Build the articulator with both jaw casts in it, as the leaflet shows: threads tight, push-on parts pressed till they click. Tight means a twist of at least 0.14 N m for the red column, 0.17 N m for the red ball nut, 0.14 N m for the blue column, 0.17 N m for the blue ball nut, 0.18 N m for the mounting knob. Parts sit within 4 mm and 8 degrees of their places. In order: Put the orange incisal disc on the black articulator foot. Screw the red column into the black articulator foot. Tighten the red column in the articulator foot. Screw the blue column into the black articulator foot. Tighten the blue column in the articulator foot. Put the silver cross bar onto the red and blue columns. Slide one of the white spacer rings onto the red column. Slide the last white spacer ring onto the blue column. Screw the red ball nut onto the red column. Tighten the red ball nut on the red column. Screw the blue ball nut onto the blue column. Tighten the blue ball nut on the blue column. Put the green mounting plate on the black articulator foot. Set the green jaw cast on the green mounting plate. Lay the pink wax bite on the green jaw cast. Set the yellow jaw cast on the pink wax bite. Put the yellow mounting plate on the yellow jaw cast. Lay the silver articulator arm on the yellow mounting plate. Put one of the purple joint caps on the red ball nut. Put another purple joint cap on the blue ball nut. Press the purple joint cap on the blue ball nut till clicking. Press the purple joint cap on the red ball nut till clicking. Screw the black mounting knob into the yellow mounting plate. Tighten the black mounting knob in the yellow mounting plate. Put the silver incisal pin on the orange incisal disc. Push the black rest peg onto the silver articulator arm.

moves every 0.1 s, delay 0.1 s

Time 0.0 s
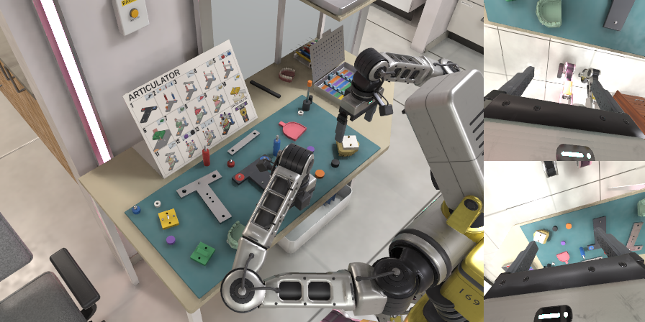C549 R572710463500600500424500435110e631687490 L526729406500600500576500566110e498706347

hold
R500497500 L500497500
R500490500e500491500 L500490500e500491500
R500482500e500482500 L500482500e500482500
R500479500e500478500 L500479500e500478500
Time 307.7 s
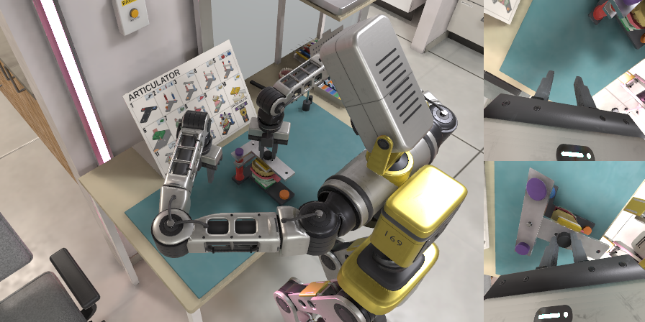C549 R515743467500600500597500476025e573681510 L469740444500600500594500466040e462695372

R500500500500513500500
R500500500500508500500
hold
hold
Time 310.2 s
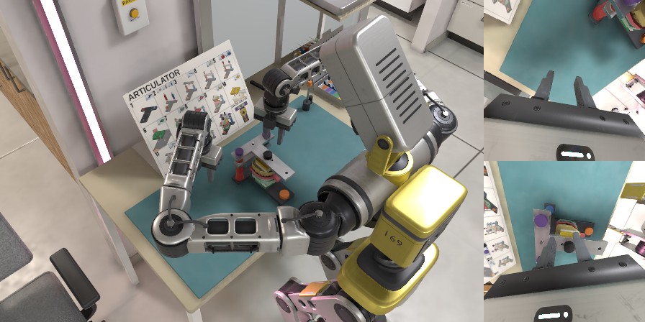C549 R522736483500600500592500461033e586678517 L469740444500600500594500466040e462695372

R522502548500482500500
R522502548500482500500
R522503548500482500500
R522503548500482500500e530503507
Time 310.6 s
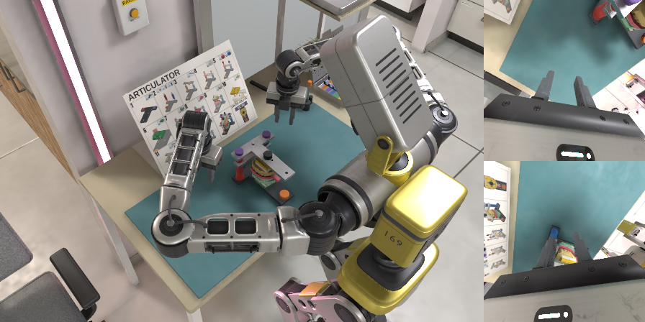C549 R531736501500600500599500484033e602682523 L469740444500600500594500466040e462695372

R522502548501482500500
R521501547501482500500
R521503547500481499500
R522503548500481499500
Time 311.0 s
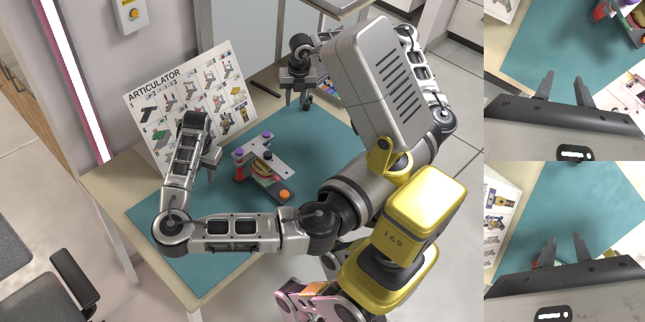C549 R540737522500600500599500511033e613684525 L469740444500600500594500466040e462695372

R522502548500482500500
R521502547501483500500
R520502544501483500500
R516502536500486500500
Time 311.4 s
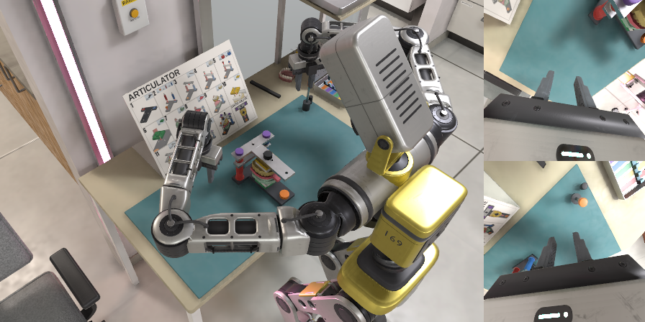C549 R550739545500600500592500540033e620686526 L469740444500600500594500466040e462695372

R512501527500489500500
R507500517501493500500
R504500509501497500500
R502500504
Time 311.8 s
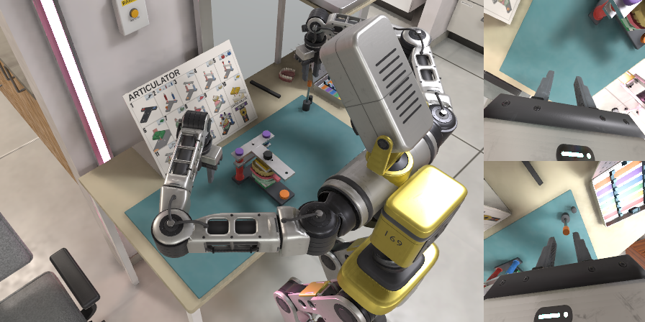C549 R554739554500600500587500550033e620687526 L469740444500600500594500466040e462695372

hold
hold
hold
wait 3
R499508499
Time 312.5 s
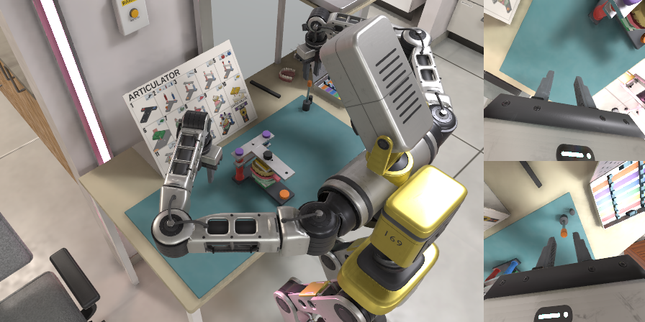C549 R554739554500600500587500550033e621687526 L469740444500600500594500466040e462695372

R499517499
R500522499500499500500
R500521499
R501516499
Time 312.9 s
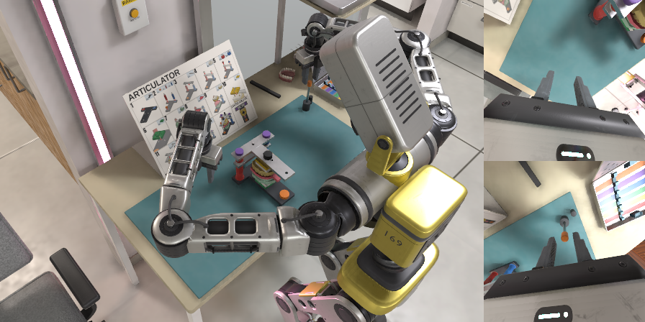C549 R554747554500600500586500551033e621690526 L469740444500600500594500466040e462695372

R500509500
hold
hold
R500500500500500500467
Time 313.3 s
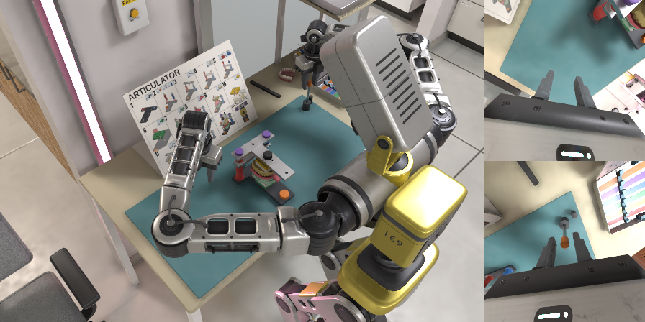C549 R554749554500600500586500551033e621691526 L469740444500600500594500466040e462695372

hold
hold
hold
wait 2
R500490500
